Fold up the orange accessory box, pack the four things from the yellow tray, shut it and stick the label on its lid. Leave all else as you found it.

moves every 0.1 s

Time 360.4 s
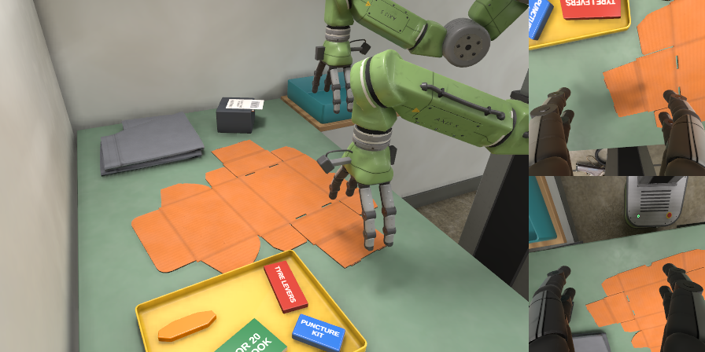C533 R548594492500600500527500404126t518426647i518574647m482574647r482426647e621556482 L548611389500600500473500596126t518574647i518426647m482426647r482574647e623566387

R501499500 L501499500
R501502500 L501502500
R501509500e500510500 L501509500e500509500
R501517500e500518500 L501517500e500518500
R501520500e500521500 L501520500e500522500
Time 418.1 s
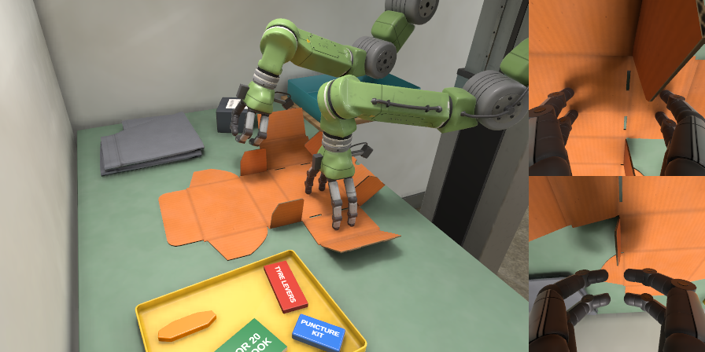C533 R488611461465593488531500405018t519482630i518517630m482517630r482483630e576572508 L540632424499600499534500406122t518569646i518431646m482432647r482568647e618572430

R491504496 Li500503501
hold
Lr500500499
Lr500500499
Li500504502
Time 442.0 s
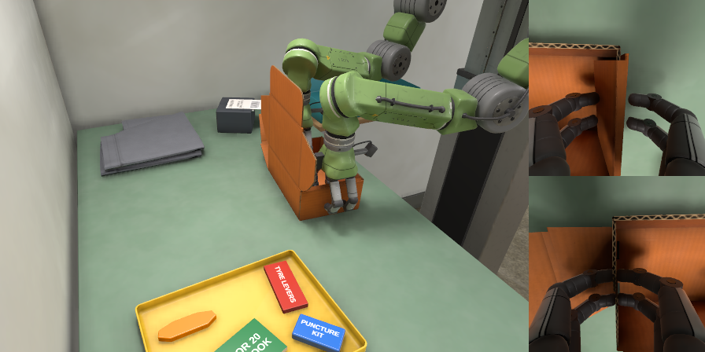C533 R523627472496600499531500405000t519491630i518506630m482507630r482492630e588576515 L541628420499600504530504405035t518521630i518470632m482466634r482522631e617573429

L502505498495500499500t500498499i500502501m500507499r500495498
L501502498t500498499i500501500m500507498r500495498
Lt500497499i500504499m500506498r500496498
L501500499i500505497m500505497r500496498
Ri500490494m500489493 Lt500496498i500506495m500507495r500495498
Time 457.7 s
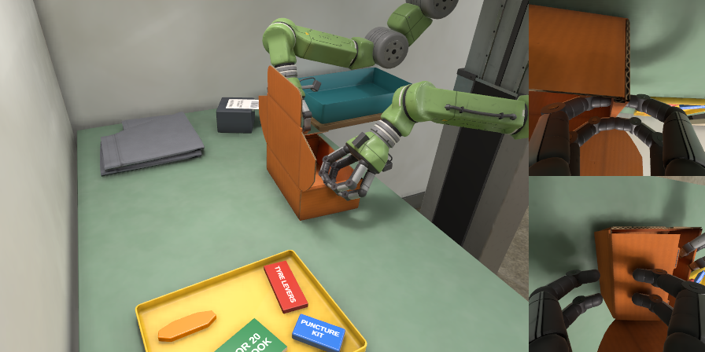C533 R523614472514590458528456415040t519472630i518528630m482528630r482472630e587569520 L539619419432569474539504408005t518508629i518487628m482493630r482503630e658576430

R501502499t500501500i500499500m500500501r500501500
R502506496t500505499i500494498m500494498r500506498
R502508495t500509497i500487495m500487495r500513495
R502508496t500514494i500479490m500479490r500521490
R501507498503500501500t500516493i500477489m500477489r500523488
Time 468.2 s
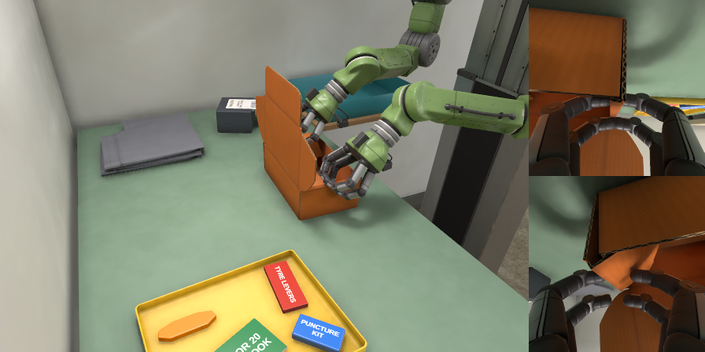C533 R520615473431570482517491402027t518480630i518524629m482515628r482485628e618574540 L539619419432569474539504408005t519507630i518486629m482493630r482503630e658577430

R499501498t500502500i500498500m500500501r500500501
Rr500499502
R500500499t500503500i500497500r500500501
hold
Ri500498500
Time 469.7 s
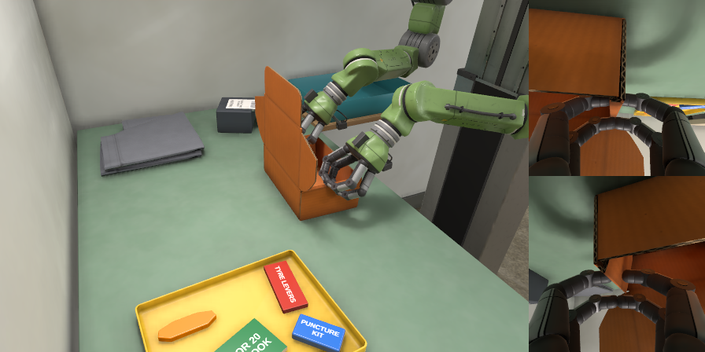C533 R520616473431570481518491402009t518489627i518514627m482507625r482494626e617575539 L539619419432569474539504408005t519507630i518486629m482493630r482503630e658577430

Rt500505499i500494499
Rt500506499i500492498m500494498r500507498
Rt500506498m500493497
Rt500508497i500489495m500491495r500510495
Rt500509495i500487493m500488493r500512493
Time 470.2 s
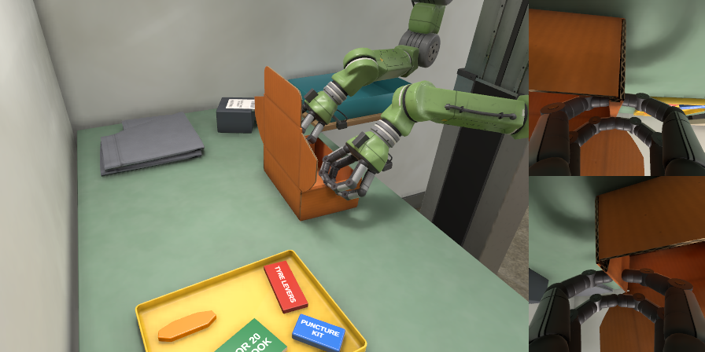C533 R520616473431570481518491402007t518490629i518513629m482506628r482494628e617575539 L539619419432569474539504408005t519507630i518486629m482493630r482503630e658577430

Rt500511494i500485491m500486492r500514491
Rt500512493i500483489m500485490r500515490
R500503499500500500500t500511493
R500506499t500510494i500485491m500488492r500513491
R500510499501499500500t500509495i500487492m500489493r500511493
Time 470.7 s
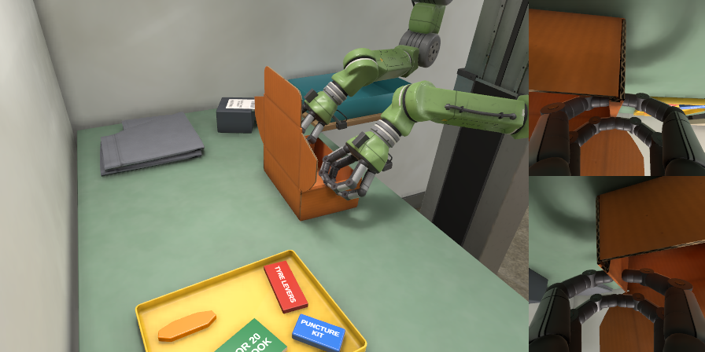C533 R520616473431569481519491402007t518491629i518513629m482505628r482495628e617575539 L539619419432569474539504408005t519507630i518486629m482493630r482503630e658576430

R500514498501498500500t500508496i500488493m500490494r500510494
R500517499501498500500t500507496i500489494m500491494
R500518499502498500500i500490496m500491495r500509494
R501517500502498500500t500508496i500491497m500492495r500509495
R501519500502498499500m500492496r500508495
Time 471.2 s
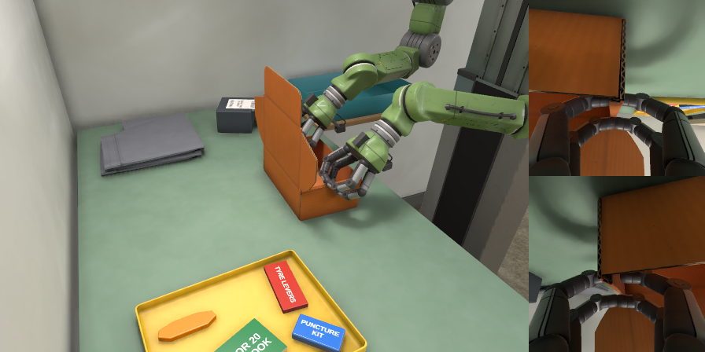C533 R519619472430568478524494403006t518490629i518511627m482506627r482495627e618575539 L539619419432569474539504408005t519507630i518486629m482493631r482503630e658577430

R501520500502498498500t500507497r500508496
R501521501m500492497
R501520501
hold
hold
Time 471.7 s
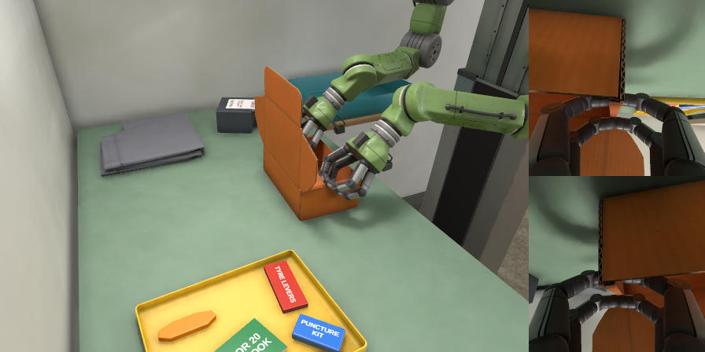C533 R519619472430568477526494404006t518489629i518511627m482506626r482495627e618575539 L539619419432569474539504408005t519507630i518486629m482493631r482503630e658577430

R501509501 L501503499
R502500501t500512493i500487493m500486493r500513492 L502500500t499487491i501522484m500526480r500475480
R503493502t500516490i500481488m500480488r500519487 L502494501t499486490i501523483m500527479r500474479
R505487503500502500500t500516489i500480486m500480487r500519486 L503488502500501500500i501523482m500528479r500473478
R507483505500503501500t500517489i500477485m500479486r500521485 L504484504500502500500i501523482
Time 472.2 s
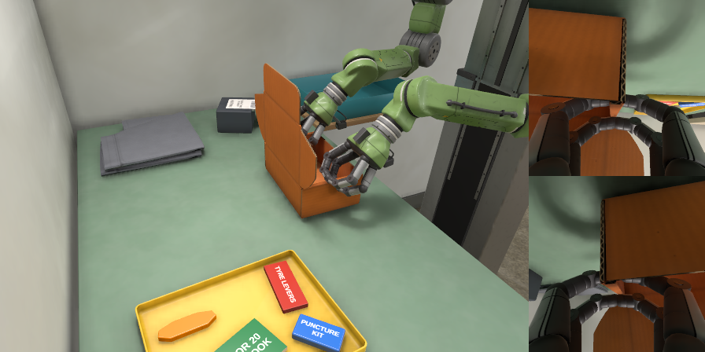C533 R520617473432570479525495403005t518491630i518512628m482506628r482495628e618575540 L540616419433569474539504408005t518507630i518486629m482493631r482503631e659576430

R510485507500503501500m500479484 L506486506500503500500
R508490507500502500500i500477484r500522484 L505490505
R506497505500502500500 L503497504501502500500
L501500502
hold
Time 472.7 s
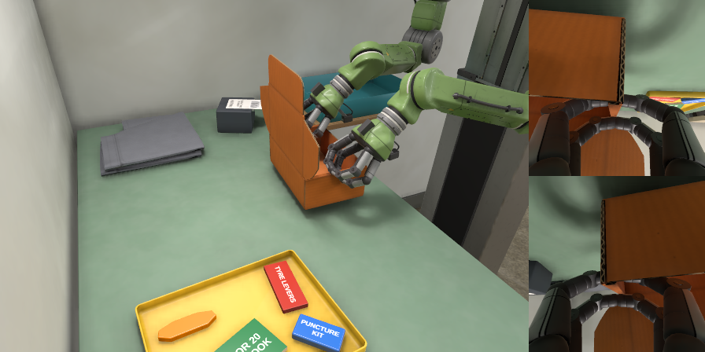C533 R524613476431570481522495403005t518491630i518512629m482505628r482495628e620573543 L541612421432570478535504406005t518507630i518487629m482494631r482503631e661575430

hold
R501500500
B501500499
B507503493
B519509482
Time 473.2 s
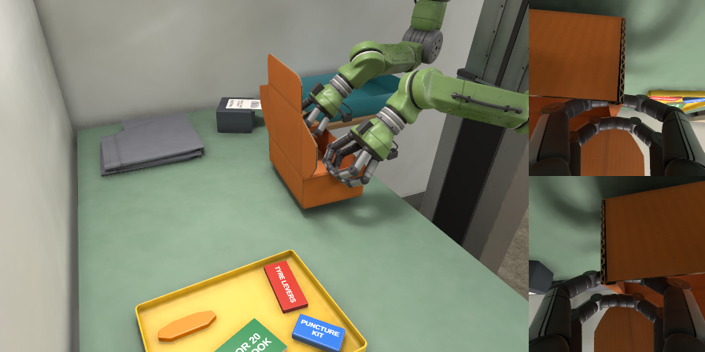C533 R523612476430569482520495402005t518491630i518512629m482505628r482495628e620573542 L540612422431569478534504406005t518507630i518487629m482494631r482503631e659575429

L499501499 B533515469
B545519459
B553522452
B556524449
B555523449
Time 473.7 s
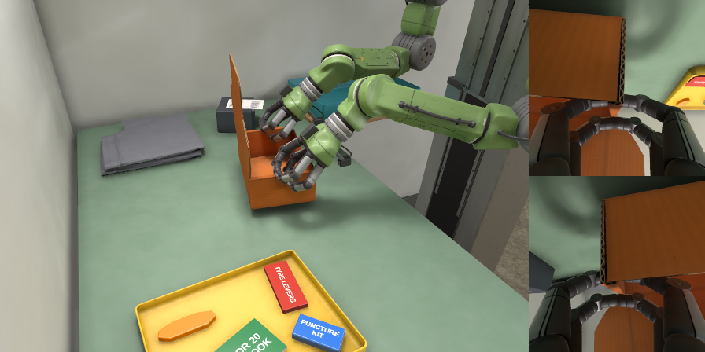C533 R501613476429570494505496400005t518491630i518512629m482505628r482495628e609573528 L509613420429570490519504402005t518507630i518487629m482494631r482503631e632575410

Rt501516488i499476482 B550520453
B540516462
B527512474
B514506486
hold
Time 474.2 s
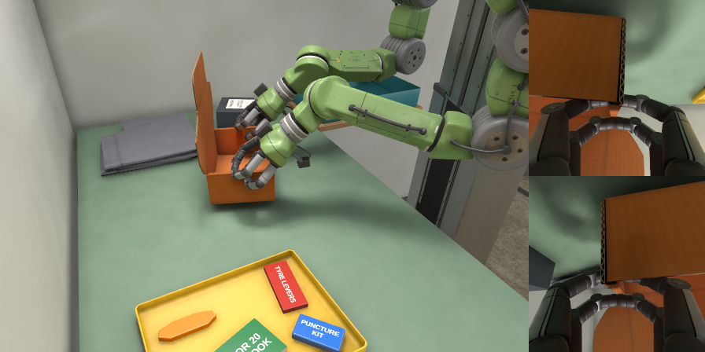C533 R488613480429570501494496400005t519491630i518512629m482505628r482495628e600573519 L490613423429570497508504400005t518507630i518486629m482494631r482503631e608575398

hold
R502499501499501500500
hold
hold
hold
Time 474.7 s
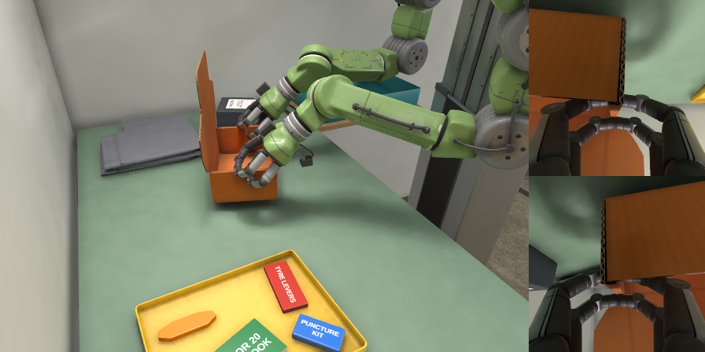C533 R489613480428570501495495400005t519491631i518512629m482505628r482495628e600573519 L491612423428570497508504400005t518507630i518487629m482494631r482503631e608575399

R499500500
hold
hold
R502506500500500500500 L501505500
R501512500 L501511500
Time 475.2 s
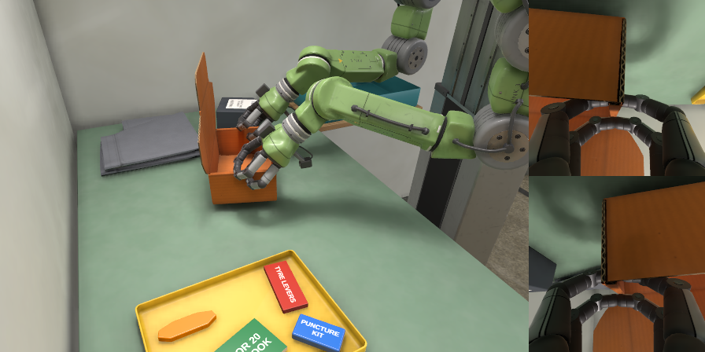C533 R489615480429570501495496400005t519491630i518512629m482505628r482495628e600573519 L491614423428570497508504400005t518507630i518486629m482494631r482503631e608575399

R499514500499501500500 L500513500
R499511500 L500511500
R500508500 L500508500
R501504500500500500500t500513491i500481487m500483488r500517488 L501504500t501489493i500519487m500522484r500478484
Rt500504498i500493497m500494497r500507497 L501502500t500496498i500507497m500509496r500491496
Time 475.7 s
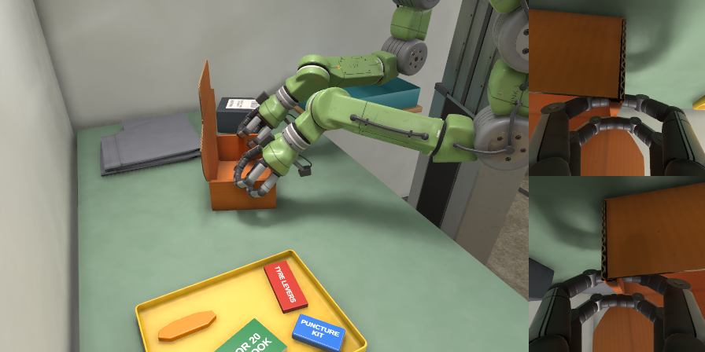C533 R489619480428570500495495400005t519491631i518512629m482505628r482495628e600574519 L491618423428569497508504400005t518507630i518487629m482494631r482503631e608576399

Rt500499500i500500501m500500501r500500501 Lt500500499i500499500m500500501r500499500
Ri500501500m500501500r500499500 Lt500502500m500499500r500501500
R499501500t500498500i500502500m500502500r500499500 Lt500502499i500498499m500498499r500501499
Rt500498500i500503500m500503500r500498499 Lt500503499i500498499r500501499
Rt500494500i500506500m500508501r500493500 Lt500505500i500494500m500493500r500505499
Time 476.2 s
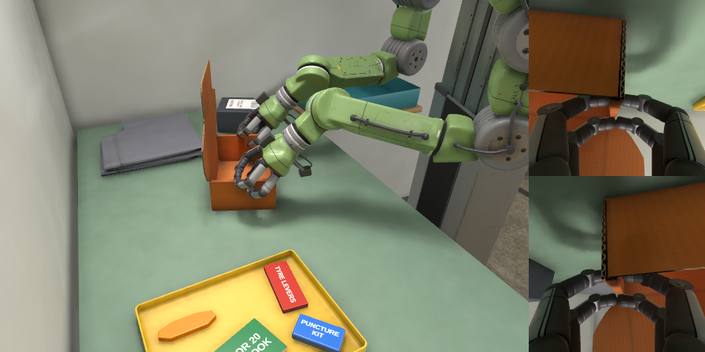C533 R489619480429570500495495400011t519488631i518515630m482507628r482492629e600574519 L491619423428570497509505400011t518511629i518483629m482492630r482506631e608576399

Rt500489500i500512500m500516502r500487500 Lt500511501i500489501m500484500r500515499
Ri500509501m500519503r500487501 Lt500511502i500489502m500481500r500516500
Ri500505501m500518503 Li500494501m500483500
Ri500499501m500507502 Lt501503500i500499501m500496500
Rm500499500 Li500502500m500502500
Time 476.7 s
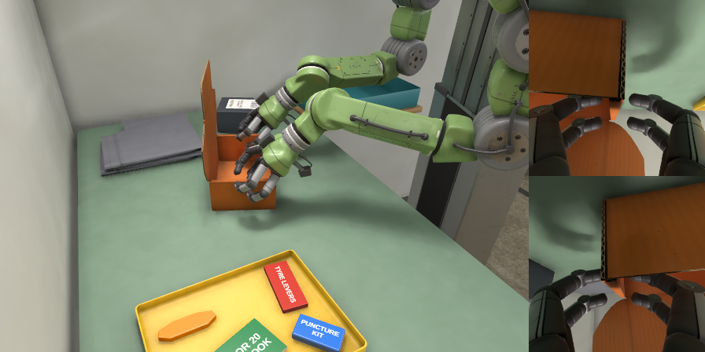C533 R489619480429570500495495400030t519477631i518524631m482527631r482478630e600574518 L491619423428570497509504400033t518522631i518473631m482473630r482522631e608576399

Rm500496500 Li500503500m500505500
Rm500496500 Li500504500
hold
Rm500499500
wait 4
R501499501
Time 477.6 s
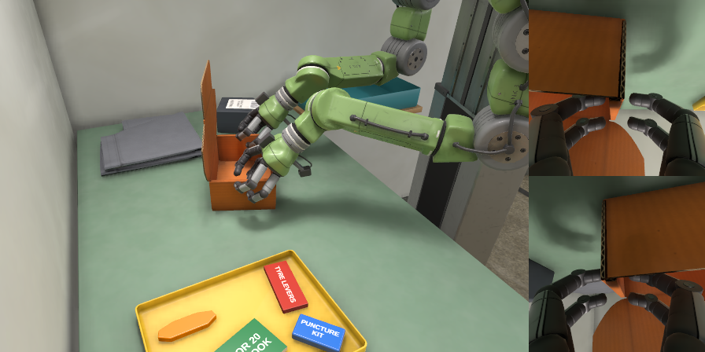C533 R489619480429570500495495400029t519477631i518522631m482523631r482478630e600574518 L491619423428570497509504400029t519523631i518478631m482477630r482523631e608576399

hold
hold
hold
R500483500 L500483499
R499467502501500499500t500497500i500503500m500503500r500497501 L500467497500500499500t500503500i500496500m500497500r500503499
R501467507501499494500t500492500i500509500m500508500r500491500 L502467493500500494500t500509500i500491500m500491500r500509499
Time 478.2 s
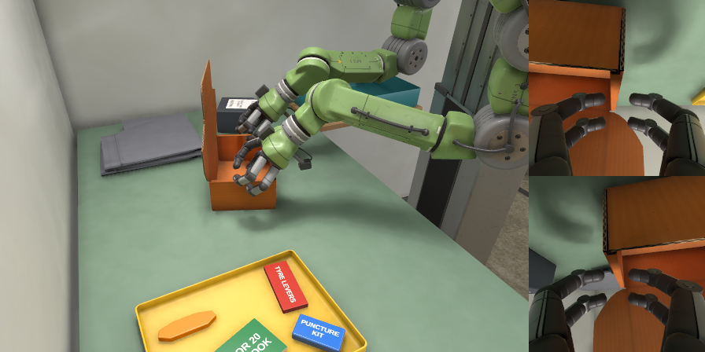C533 R488612481429570501495496400030t519477631i518523631m482523631r482477630e600573518 L491612423429570497508504400030t519523631i518477631m482477630r482523631e608575399

R504476513501498488500t500488504i500514506m500513506r500486506 L504477488499500487500t500512505i500486507m500486507r500514506
R506484518501498484500t500487510i500517513m500514512r500483513 L504485485500501483500t500513511i500483514m500483514r500517514
R506488520501497481500t500483514i500517514m500517514r500483514 L504489483500501482500t500516514i500486513m500486513r500514513
R507491522501497480500t500483511i500515509m500515509r500486509 L505492482500501481500t500516510i500483509m500483509r500517509
R507492522502497480500t500486505i500512504m500513504r500488504 L506492481500500480500t500513505m500488504
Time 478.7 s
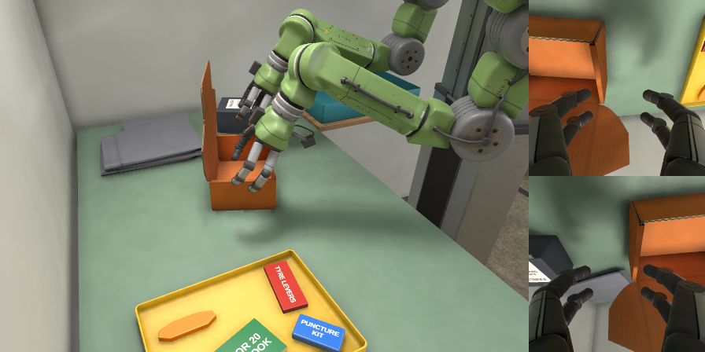C533 R491604488448585499498498400073t519456644i518545645m482544644r482455644e594571511 L493605416447585498508502400072t519543644i518456644m482456644r482544644e597575406

R507492522502497481500i500507501 L506493481500500480500i500492501
R507491521501497481500 L505494481500500480500
R507492522501497480500 L504495481500501481500t499502500
R507492522502497480500 L504496480500500481500t499498500i500502500m500502500r500498500
R507492522502497480500 L504496478500499482500t500495500i500504500m500504500r500496500
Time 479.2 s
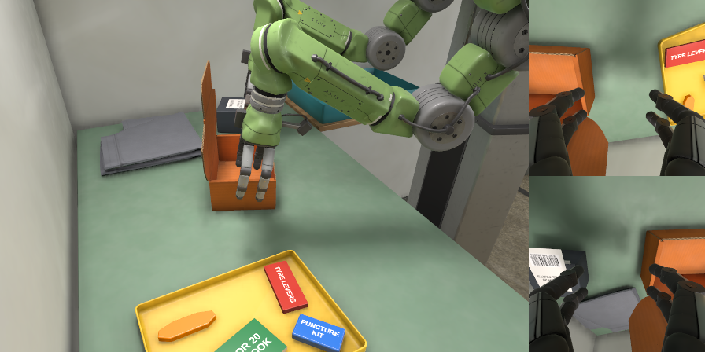C533 R496600501483598499505500400092t519446647i518554647m482554646r482446647e579565506 L497602405482598499507501400091t518553647i518446647m482447647r482554647e579570407

R507492520501497482500 L504498474500496484500t500487499i500515500m500514500r500486500
R505495513501498489500e486486500 L505501463501491490500t500500499i500502500m500502500r500498500e487483495
L505505453500486496500t500493500i500513500m500513500r500487500
R502499500501500499500 L505508448500483499500t500506500i500494500m500494500r500505500
L503511447500483500500
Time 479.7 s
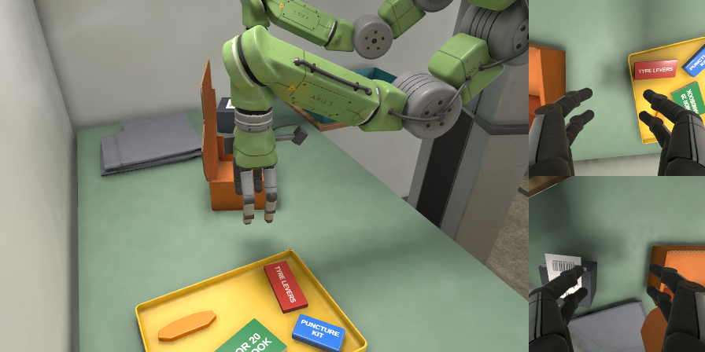C533 R498598507499600500508500400092t519446647i518554647m482554646r482446647e572558506 L499603388498600500522500402072t518545647i518457647m482457647r482543647e572564404

L502512447500483500500
L501512447499483499500
L500512448499483499500
R501500501 L501511448499483499500
L502511448499482500500
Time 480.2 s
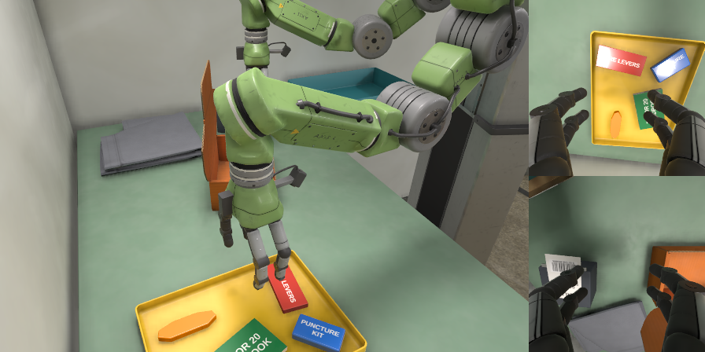C533 R498598506500600501507501400092t519446647i518554647m482554646r482446647e572558506 L500610357500600501553501415086t518551646i518449647m482449647r482550647e564566396

L502511449499483500500
L501510453499485500500
L500508461499487500500
L501505477499492500500
L501501492
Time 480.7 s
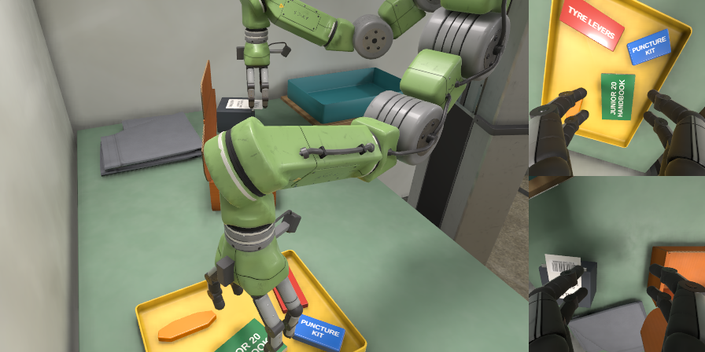C533 R498598506500600501507501400092t519446647i518554647m482554646r482446647e572558506 L500615336500600501572500431086t518551646i518449647m482449647r482550647e558565385

L501499500
hold
hold
hold
hold
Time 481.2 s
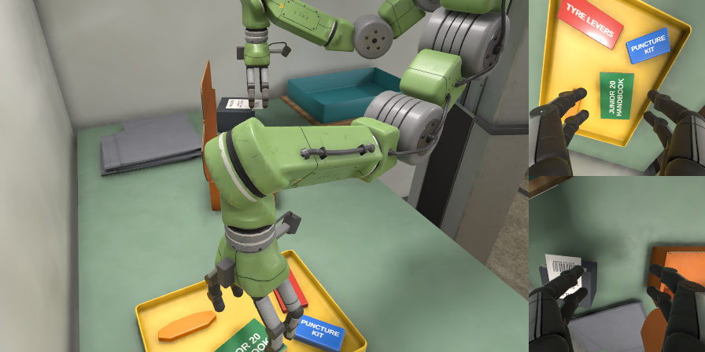C533 R498598506500600501507501400092t519446647i518554647m482554646r482446647e572558506 L500615336500600500572500431086t518551646i518449647m482449647r482550647e558565385

L501499501
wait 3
L501499501t500501500i500499500m500499500r500502500
Lt500507502i500493501m500493501r500508501
Lt500513502i500485501m500485501r500516501
Lt500517501i500481500m500481500r500520500
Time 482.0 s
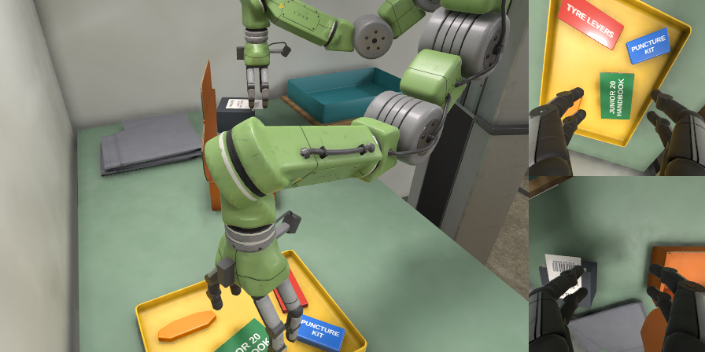C533 R498598506500600501507501400092t519446647i518554647m482554646r482446647e572558506 L500615336500600500572500431095t518556648i518445648m482445648r482555648e558565385

Lt500514499i500485499m500485499r500515499
Lt500509499
Lt500505498
Lt500502499
hold
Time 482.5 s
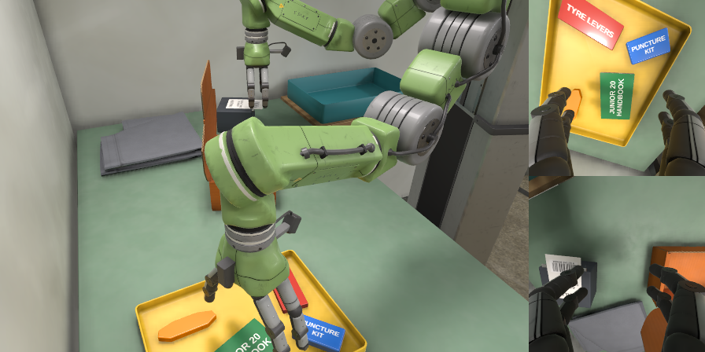C533 R498598506500600501507501400092t519446647i518554647m482554646r482446647e572558506 L500615336500600500572500431126t518574647i518426647m482426647r482574647e558565385

Rt500499500i500501500m500502500r500499500
Rt500494501i500506501m500507501r500494501
Rt500489501i500513501m500513501r500487501
Rt500485500i500517500m500516500r500483500
Rt499486499i500513499m500513499r500487499
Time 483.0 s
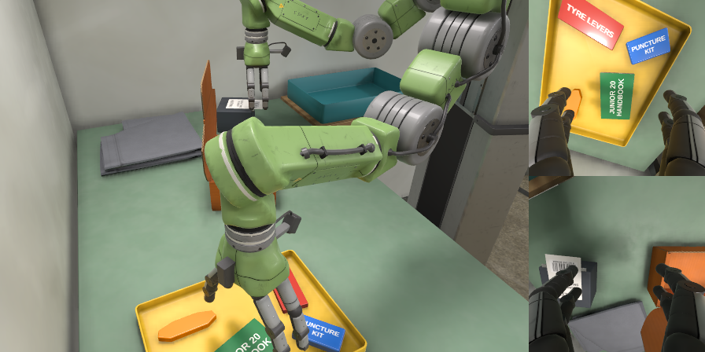C533 R498598506500600501507501400117t519434647i518567648m482567647r482433648e572558506 L500615336500600500572500431126t518574646i518426647m482426647r482574647e558565385

hold
hold
Rt501500500
Rt500501500
L500500500t500494500i500505500m500505500r500495500
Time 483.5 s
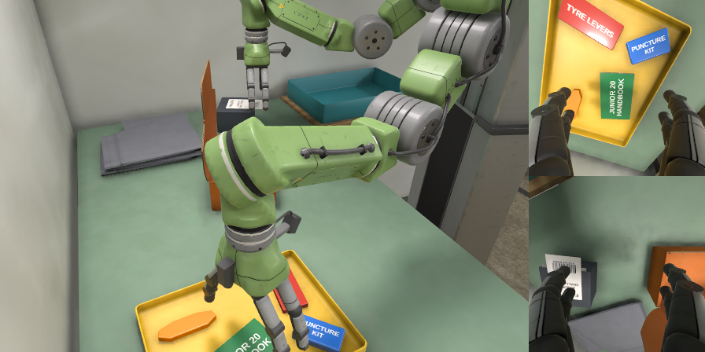C533 R498598506500600501507501400126t518426647i518574647m482574646r482426647e572558506 L500615336500600500572500431126t518574647i518427647m482427647r482573647e558565385

L499503499t500488500i500511500m500511500r500489500
L499504499t500488500i500511500m500511500r500489500
L499504499t500491500i500510499m500510499r500490499
L499505499t500494500i500510499m500510499r500490499
L499505499t500495500i500510500m500510500r500490500
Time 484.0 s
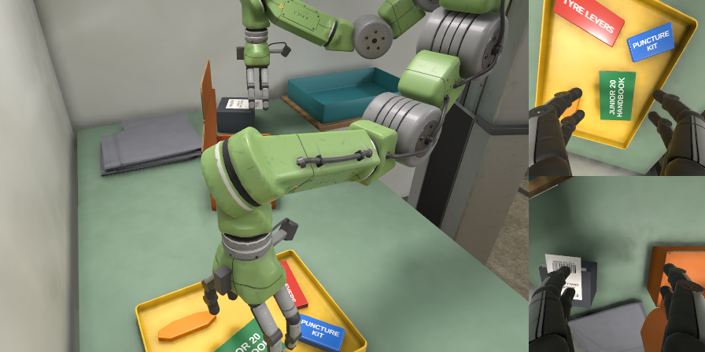C533 R498598506500600501507501400126t518426646i518574647m482574646r482426647e572558506 L499618335500600500572500431098t518558647i518444646m482444647r482556647e557566385

L499505498t500495500i500505500m500505500r500495500
L499505498500501500500t500496500i500501500m500501500r500499500
L499505499t500501500i500507500m500507500r500493500
L499504499t500502500i500501500m500501500r500498500
L499504499t500497500
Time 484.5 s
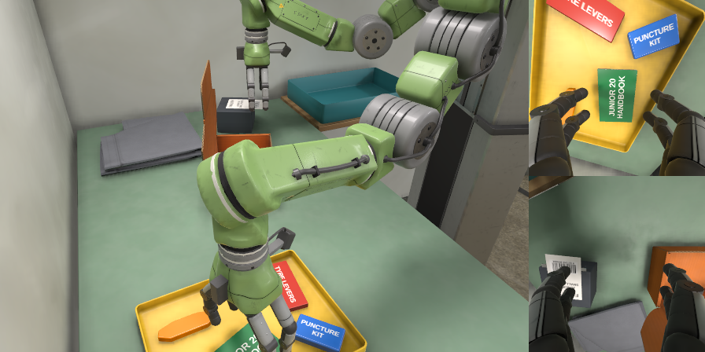C533 R498598506500600501507501400126t518426646i518574647m482574646r482426647e572558506 L498620334500600500572500430089t518556647i518450647m482450647r482549647e556566384

L499505498i500498500m500498500r500502500
L499505499
L499504498
L499505499
L499505499
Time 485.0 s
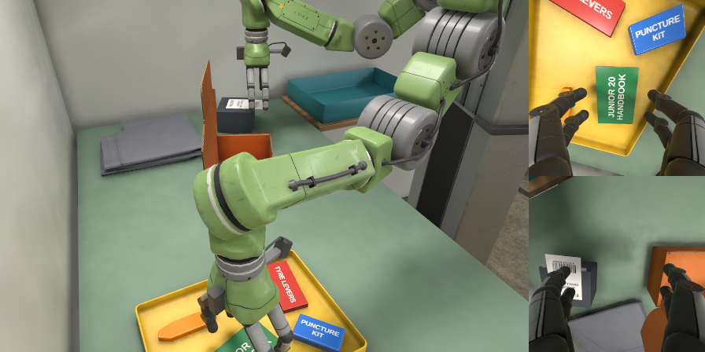C533 R498598506500600501507501400126t518426646i518574647m482574646r482426647e572558506 L497624333501600500572500430086t518551647i518449647m482449647r482551647e555566383

L499507499
L500512500
L501515500500501500500
L501513501
L501510501
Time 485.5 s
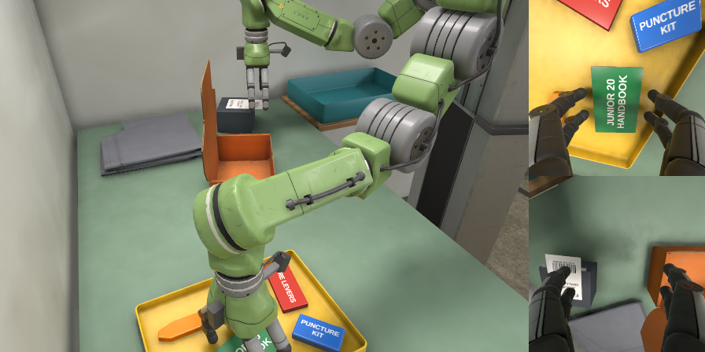C533 R498598506500600501507501400126t518426646i518574647m482574646r482426647e572558506 L497630332501600500571500430086t518551647i518449647m482449647r482551647e555567383

L501507501
L501504501
hold
hold
hold
Lt500495500i500505500m500505500r500495500
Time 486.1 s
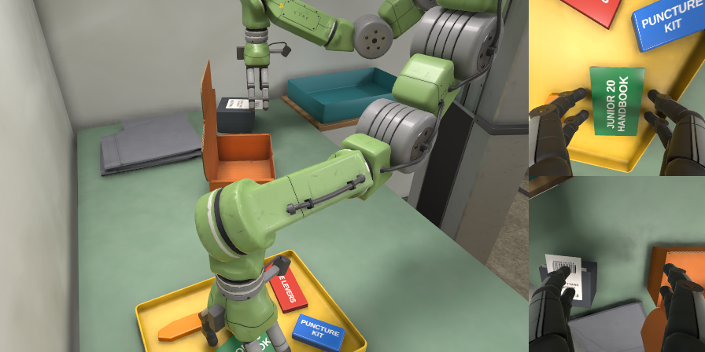C533 R498598506500600501507501400126t518426646i518574647m482574646r482426647e572558506 L497631332500600500571500430086t518551647i518449647m482449647r482551647e555567383

hold
Li500505500m500505500
Lt500498500i500505500m500505500r500495500
Li500505500m500505500r500495500
Lt500498500i500505500m500505500r500495500
Lt500498500i500505500m500505500r500495500
Lt500497499i500505500m500505500r500495500
Lt500497499i500505500m500505500r500495500
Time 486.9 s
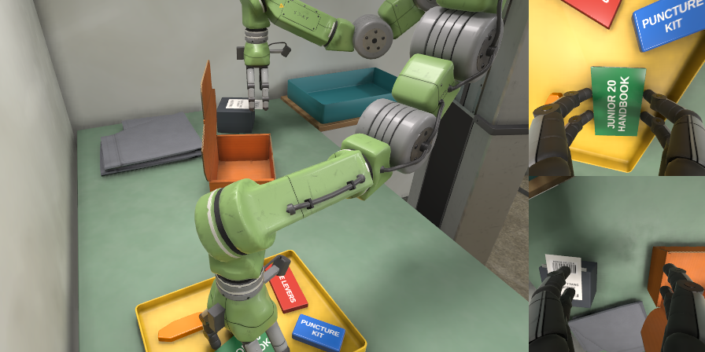C533 R498598506500600501507501400126t518426646i518574647m482574646r482426647e572558506 L497631332500600500571500430070t518544646i518458646m482457646r482544646e555567383

Lt501500500i500501500m500505500r500499500
Lt500497500i500505500m500505500r500495500
Lt500493500i500511500m500510500r500489500
Lt500489500i500516499m500515499r500484499
Lt500490499
Li500515498
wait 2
L501495500
L501487500
L501477500
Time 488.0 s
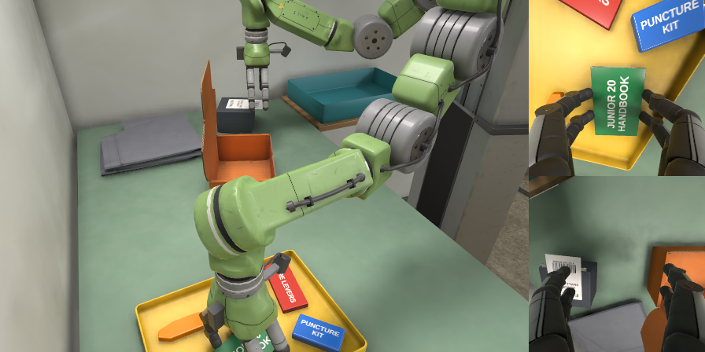C533 R498598506500600501507501400126t518426646i518574647m482574646r482426647e572558506 L497629332500600500571500430067t519542646i518459647m482459647r482542646e555567383

L501470502
L501461504
L501456509500501500500
L502461524500505500500
L503472540500510500500
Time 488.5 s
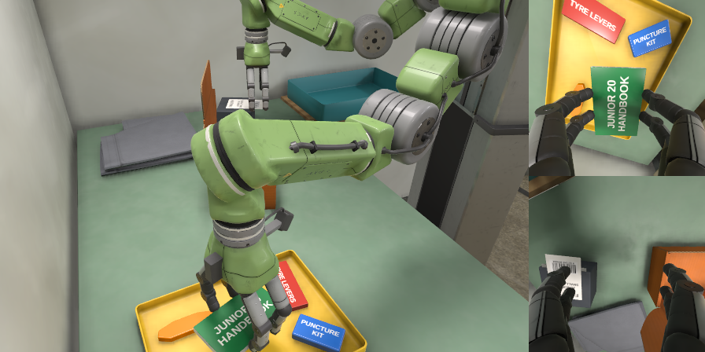C533 R498598506500600501507501400126t518426646i518574647m482574646r482426647e572558506 L497611337500600500569500428067t519542646i518459647m482459647r482542646e556564385

L504485551500513499500
L505493554500513499500
L505497556501513499500
L504497556501513500500
L504497556501513500500
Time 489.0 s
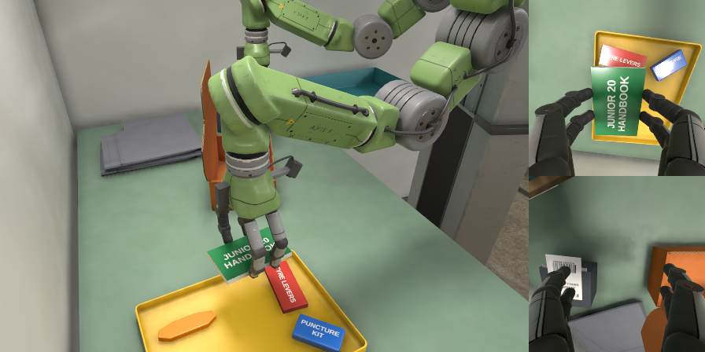C533 R498598507500600501507501400126t518426646i518574647m482574646r482426647e572558506 L499606361500600499553499415067t519542646i518459647m482459647r482542646e565565398

L504498555501513500500
L503498555501514500500
L502498556501513500500
L500499555501511499500
L499500555501510499500
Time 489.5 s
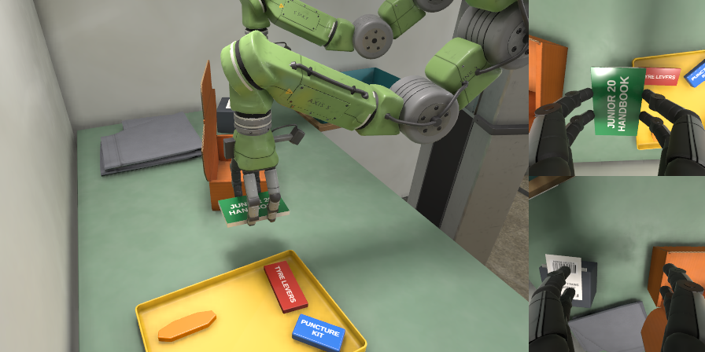C533 R498598507500600501507501400126t518426646i518574647m482574646r482426647e572558506 L499605392500600499531499405067t519542646i518459647m482459647r482542646e572566405

L497501555501508500500
L496501555501507500500
L494501555501506500500
L494502554501506500500
L493503554501506500500
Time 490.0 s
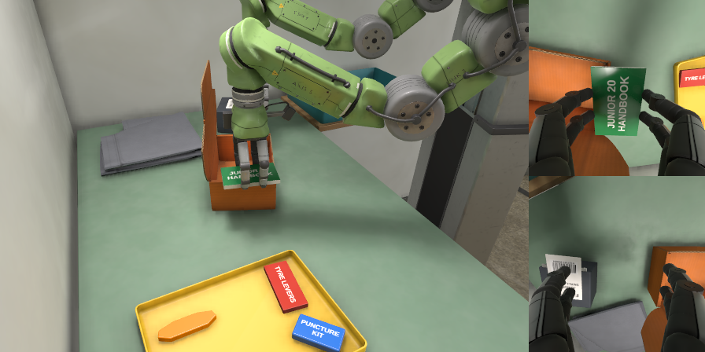C533 R498598507500600501507501400126t518426646i518574647m482574646r482426647e572558506 L497606418500600499519499402067t519542646i518459647m482459647r482542646e569567410

L493503555501506500500
L493502554501506501500
L493502552501506501500
L494501545501505500500
L495501536501504500500
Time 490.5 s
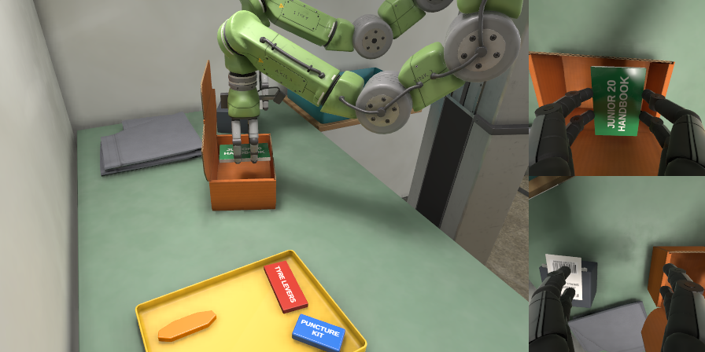C533 R498598507500600501507501400126t518426646i518574647m482574646r482426647e572558506 L493607445500600499509499400067t519542646i518459647m482459647r482542646e560567418

L497500521
hold
hold
hold
hold
